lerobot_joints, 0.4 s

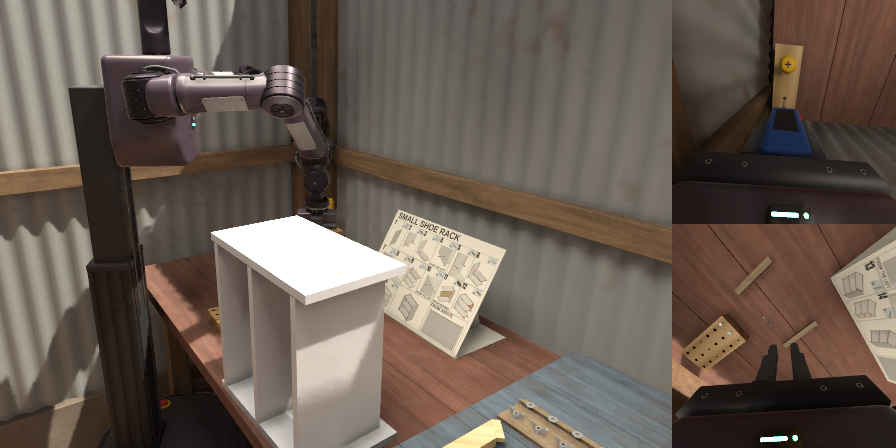R joints 95 14 -128 91 -53 5 84, 462 -70 193, -1 0 -100, 99 -13 -1, 18. L joints 96 53 -130 49 -64 25 -153, 527 562 259, 0 0 -100, -90 -45 -1, 42. Torso joints 872. Base. Camera 340 -1402 711, 13 94 -31, 99 -13 1
{"right_j1.pos": 95.4, "right_j2.pos": 14.3, "right_j3.pos": -128.3, "right_j4.pos": 90.8, "right_j5.pos": -52.8, "right_j6.pos": 4.8, "right_j7.pos": 83.6, "right_grip.pos": 16, "left_j1.pos": 96.4, "left_j2.pos": 53.3, "left_j3.pos": -130.4, "left_j4.pos": 48.8, "left_j5.pos": -63.8, "left_j6.pos": 25.2, "left_j7.pos": -153.3, "left_grip.pos": 38, "t1.pos": 872.0, "forward.pos": 0.0, "left.pos": 0.0, "turn_left.pos": 0.0}

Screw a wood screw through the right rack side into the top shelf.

{"right_j1.pos": 81.0, "right_j2.pos": 12.9, "right_j3.pos": -126.5, "right_j4.pos": 85.3, "right_j5.pos": -50.7, "right_j6.pos": -5.9, "right_j7.pos": 55.9, "right_grip.pos": 16, "left_j1.pos": 96.9, "left_j2.pos": 53.4, "left_j3.pos": -130.5, "left_j4.pos": 49.1, "left_j5.pos": -64.4, "left_j6.pos": 25.2, "left_j7.pos": -153.4, "left_grip.pos": 29, "t1.pos": 870.5, "forward.pos": 0.0, "left.pos": 0.0, "turn_left.pos": 0.0}
